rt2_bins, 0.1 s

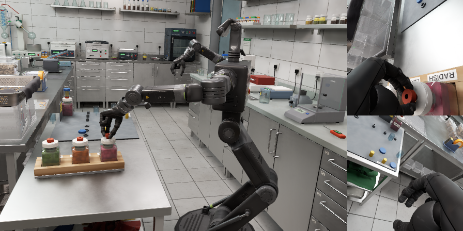R 396 -337 304, 0 0 -100, 97 25 0, 30, tips 15 25 125, 24 69 126, 6 69 125, -10 40 66, -21 39 60. L 421 604 151, 18 28 -94, -90 43 -5, 16, tips 14 -29 124, 24 -60 126, 6 -59 125, -10 -43 56, -22 -42 51. Base. Camera -187 1714 585, 27 -93 -26, -95 -29 5

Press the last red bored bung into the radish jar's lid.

0 128 128 128 128 128 128 175 128 128 128 128 128 128 128 128 128 128 128 128 128 128 128 128 128 131 128 128 128 252 128 128 128 128 128 128 128 128 128 128 128 128 128 128 128 128 128 128
